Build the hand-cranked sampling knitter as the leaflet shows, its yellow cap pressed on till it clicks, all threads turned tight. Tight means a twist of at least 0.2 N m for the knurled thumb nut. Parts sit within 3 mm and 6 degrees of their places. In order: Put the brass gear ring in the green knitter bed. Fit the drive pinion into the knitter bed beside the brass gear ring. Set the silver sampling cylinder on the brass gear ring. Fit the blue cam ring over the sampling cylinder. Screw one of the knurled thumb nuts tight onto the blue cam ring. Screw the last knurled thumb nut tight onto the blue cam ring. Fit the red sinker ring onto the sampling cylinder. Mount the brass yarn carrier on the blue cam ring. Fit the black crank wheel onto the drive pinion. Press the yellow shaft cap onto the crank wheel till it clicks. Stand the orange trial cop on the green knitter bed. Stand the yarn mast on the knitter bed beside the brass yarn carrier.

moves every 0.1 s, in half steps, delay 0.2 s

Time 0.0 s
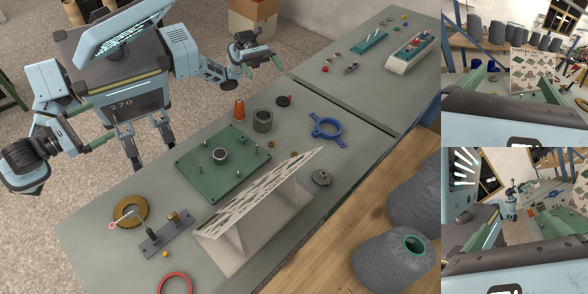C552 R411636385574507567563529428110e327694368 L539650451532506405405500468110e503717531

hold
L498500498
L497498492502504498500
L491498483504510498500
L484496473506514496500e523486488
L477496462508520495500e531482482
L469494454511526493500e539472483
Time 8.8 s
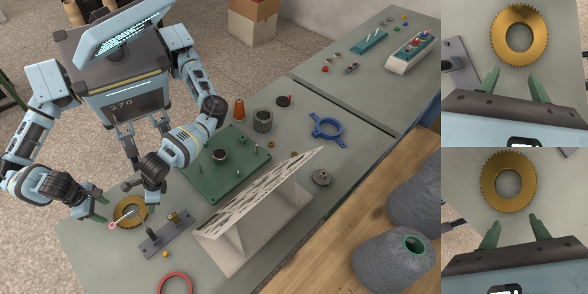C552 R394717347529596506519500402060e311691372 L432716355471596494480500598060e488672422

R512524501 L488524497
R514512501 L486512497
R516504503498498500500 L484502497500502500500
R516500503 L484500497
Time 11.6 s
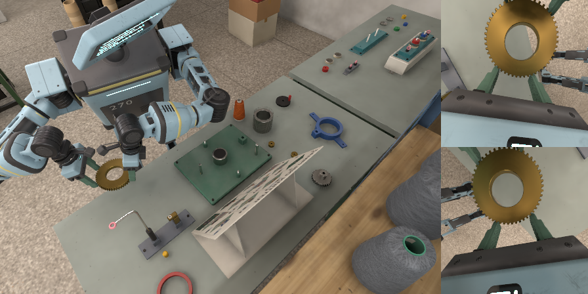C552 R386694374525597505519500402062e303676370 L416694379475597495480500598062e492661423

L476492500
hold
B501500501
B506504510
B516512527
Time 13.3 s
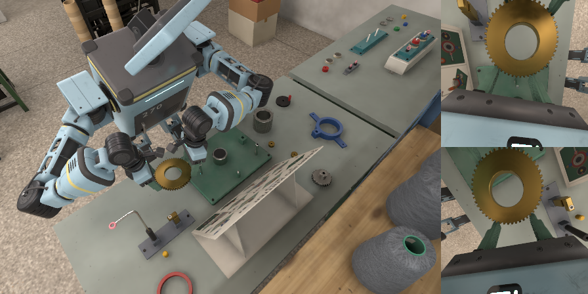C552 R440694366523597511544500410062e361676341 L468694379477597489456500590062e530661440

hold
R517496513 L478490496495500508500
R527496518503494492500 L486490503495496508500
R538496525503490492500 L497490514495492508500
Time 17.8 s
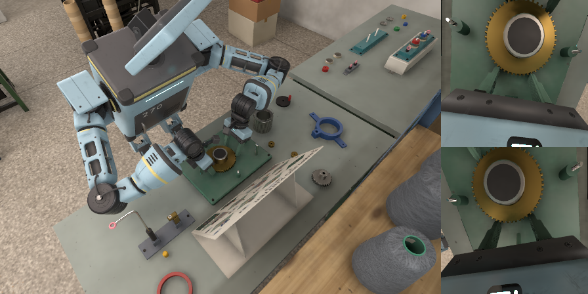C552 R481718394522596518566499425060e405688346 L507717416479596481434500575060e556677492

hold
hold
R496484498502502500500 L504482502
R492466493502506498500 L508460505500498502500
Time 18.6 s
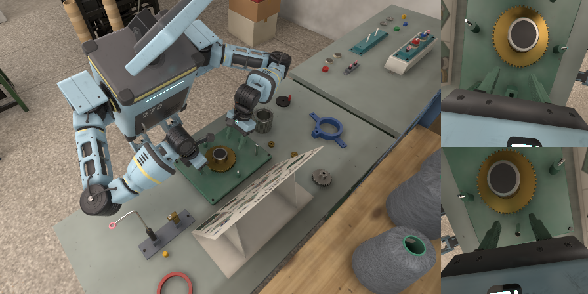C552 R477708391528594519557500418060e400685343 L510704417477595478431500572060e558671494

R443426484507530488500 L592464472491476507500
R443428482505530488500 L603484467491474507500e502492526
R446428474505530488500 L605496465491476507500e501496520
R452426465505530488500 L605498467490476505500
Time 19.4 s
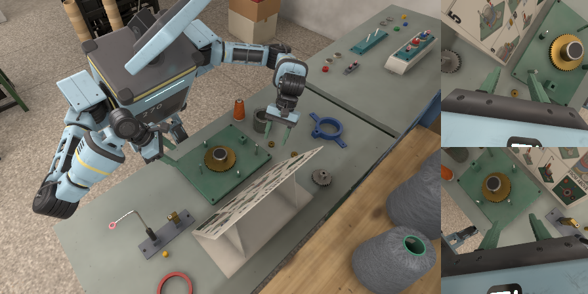C552 R456676378552585508514500401060e373671338 L552694405479588458410499543057e558668501

R501438422501526490500 L607500465490476503500
R508442418501524490500 L607502465488476501497
R514446417499522490500 L607508463488474501500
R514446415497522490500 L599518463488474501500
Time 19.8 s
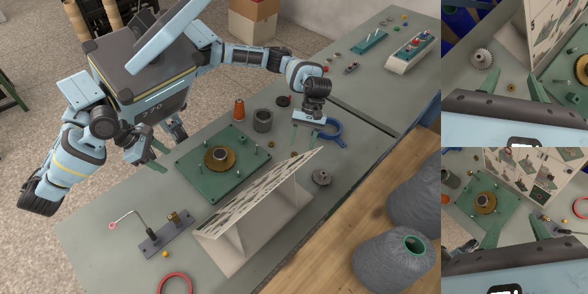C552 R456662361559581498495501400060e368665338 L575694398485584447404499527057e558669496

R514448415497524490500 L571544465488476501500
R514448417497526490500 L540568469490480499500
R513452427497526488500 L516564473494486500500
R510460439497526488500 L503544480
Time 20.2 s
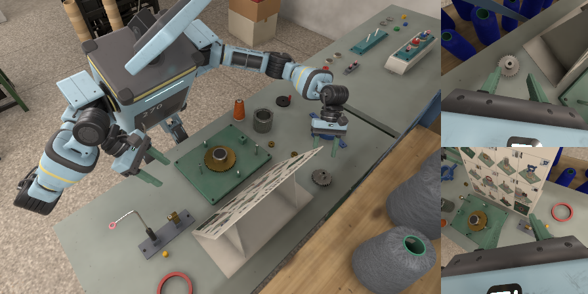C552 R459650342563576486478500403060e370661337 L592703391493579439400499510054e557673490

R504478464497522492500 L497522488498498498500
R501494488496516494500
hold
R500500500
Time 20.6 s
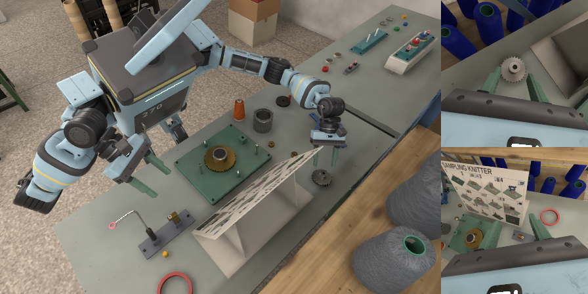C552 R460645334565571473462500408060e371660337 L592709388496578437400500507054e556676489

hold
hold
L501514490
L500528478
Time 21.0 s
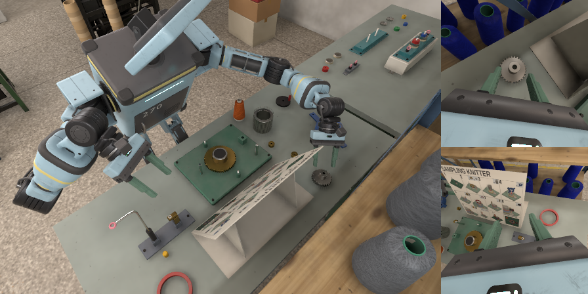C552 R461645333565571473462500408060e370660337 L592709388496578437400500507054e556676489

L498534472
L498532474
L497526480
L499518486
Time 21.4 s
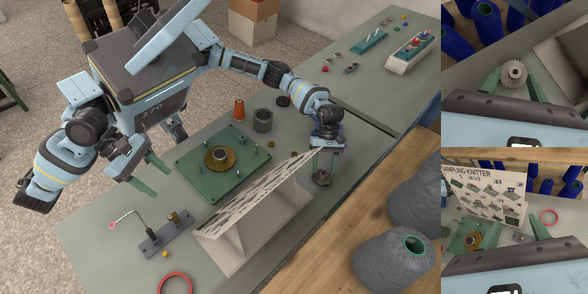C552 R461645333565571473462500408060e370660337 L592716383496578437400500507054e554678483

hold
L500502498
L500500500500500500460
L500500500500500500460
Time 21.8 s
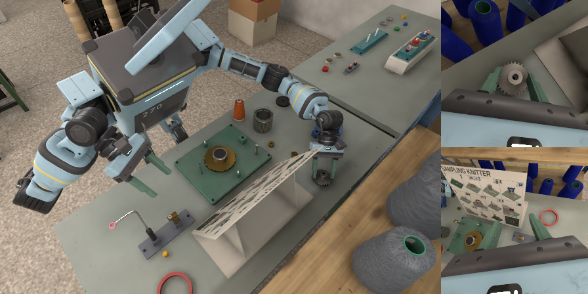C552 R461645334565571473462500408060e370660337 L592718381496578437400500507054e553679481

L500500500500500500460
L500500500500500500464
hold
hold
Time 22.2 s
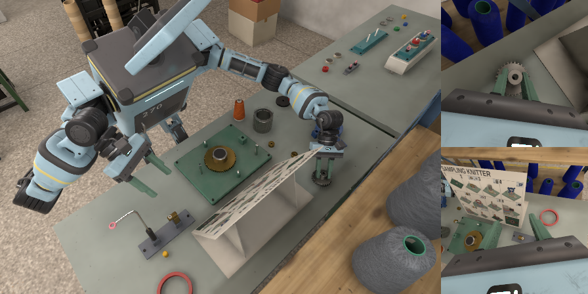C552 R460645334565571473462500408060e370660337 L592718381496578437400500507028e553679481

L500498500
L500484500
L500470500
L500456498
L500458500
L500472500
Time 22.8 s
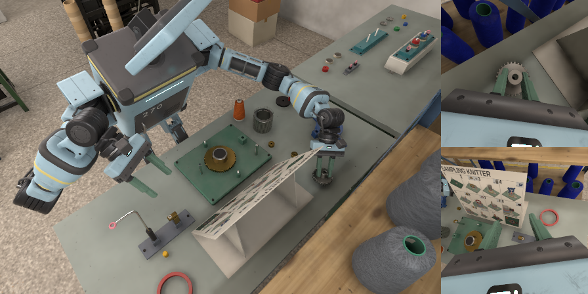C552 R461645333565571473462500408060e370660337 L592713381496578438400500507028e554677481

hold
hold
hold
L500478502
L500456502
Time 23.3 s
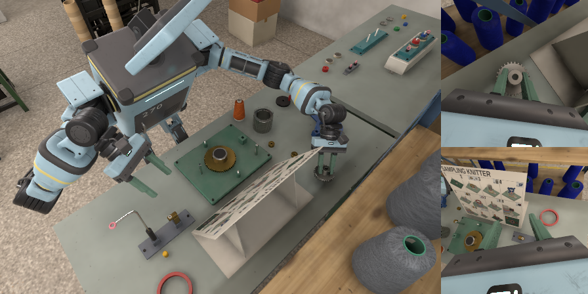C552 R461645333565571473462500408060e370660337 L592710381496578438400500507028e554676481

L500428500
L500410500
L500394500
L500390502
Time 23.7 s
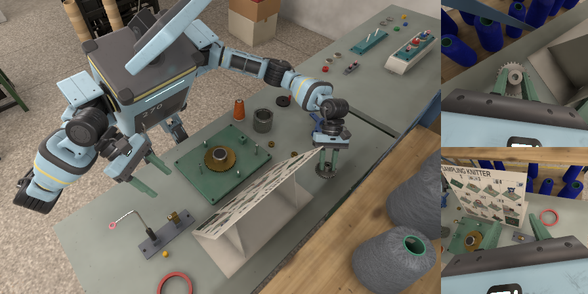C552 R461645333565571473462500408060e370660337 L592699381496578438400500507028e555669480

L500390502
L496392502
L483394507
L467400516498498500500
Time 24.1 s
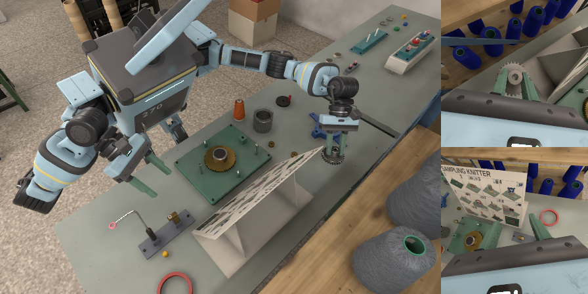C552 R461645333565571473462500408060e370660337 L592676382495578438400500507028e555657477

L444418526
L425440535e514482551
Re496496500 L411466540e514496559
L403486543
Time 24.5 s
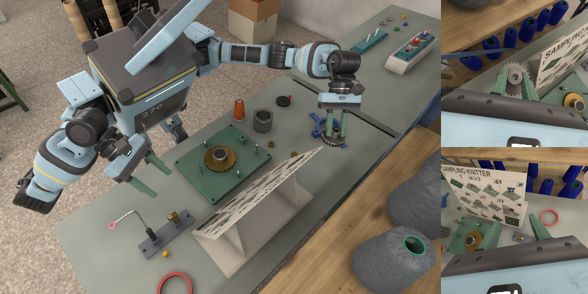C552 R461645333565571473462500408060e371660337 L582657385496577437400500506028e556651483

L401502545
L401518545
L403524543
L403526539
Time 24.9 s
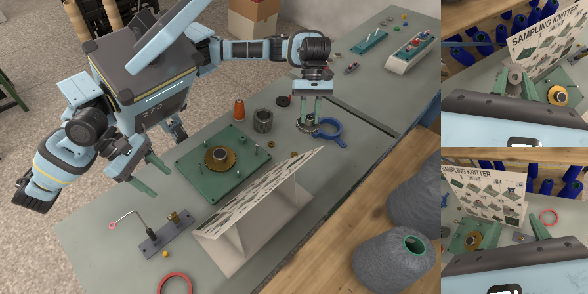C552 R461645333565571473462500408060e370659337 L561655395497577437400500506028e559654496

L401528537
L401532533
L402534529
L400536523e500504500
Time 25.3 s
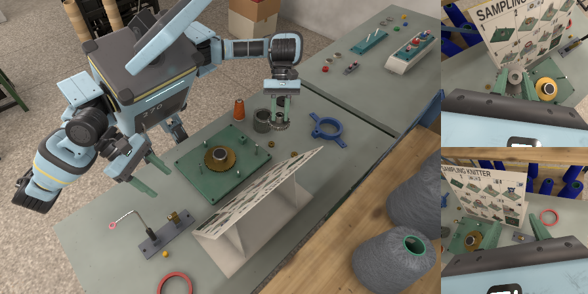C552 R461645333565571473462500408060e370659337 L540661403496577437400500506028e559657503

L401538515e499502484
L401540507e499508464
L404544493e496512444
L409548480e491516425
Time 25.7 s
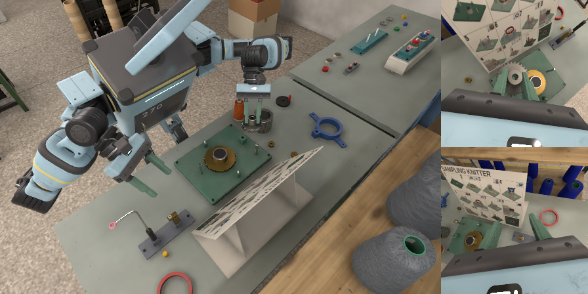C552 R461644334565571473462500408060e370659337 L519670406496577437400500506028e559658499

L414550468e486518415
L419554460e480524410
L427554461e476526418
L438554468498500500500e473530432
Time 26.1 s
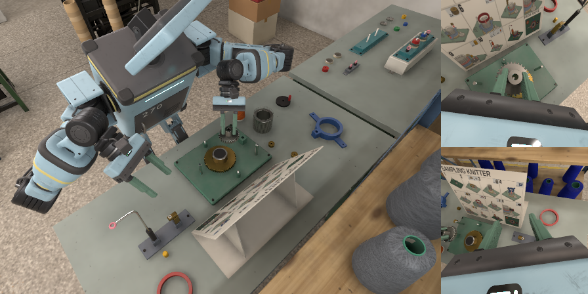C552 R461645333565571473462500408060e370659337 L499681401496578437400500506028e556662481

L463548481e484530465
L488540495e494526494
L502520502
hold
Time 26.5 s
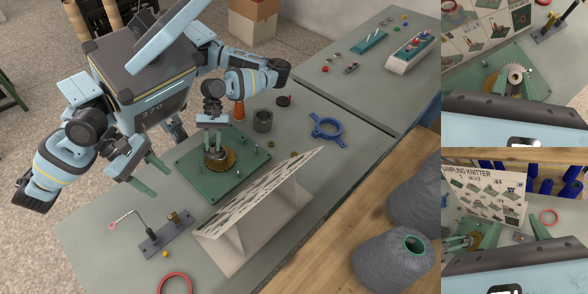C552 R460645333565571473462500408060e370659337 L488693394496577437400500506028e552669472

hold
L500498500
L498498500
L488498493500498500500
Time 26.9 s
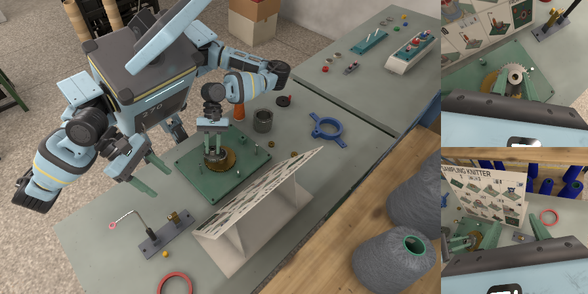C552 R461645333565571473462500408060e370659337 L488695395496577437400500506028e552669472

L475500484500496500500
L462500473500492500500
L454500469500490500500
L456500471500492500500
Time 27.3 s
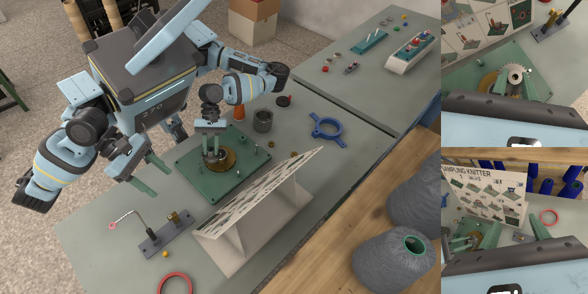C552 R461645334565571473462500408060e370659337 L484696391498578437400500503028e549670465

L463504477500494500500
L481508489500496500500
L494510498
L500510500e500500500
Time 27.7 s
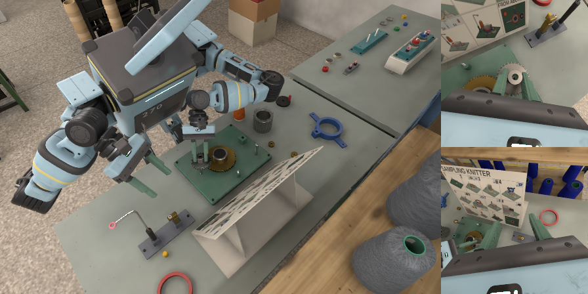C552 R460645333565571473462500408060e370659337 L476697386501578437400500498028e542671454

L500512502
L500512502
L500512500
hold
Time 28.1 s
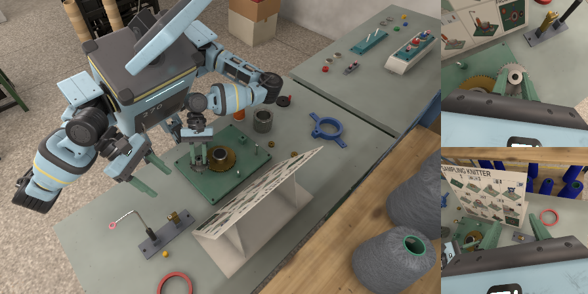C552 R461645334565571473462500408060e370659337 L476700386501578437400500498028e543672455

hold
hold
hold
L500510500
L500524500
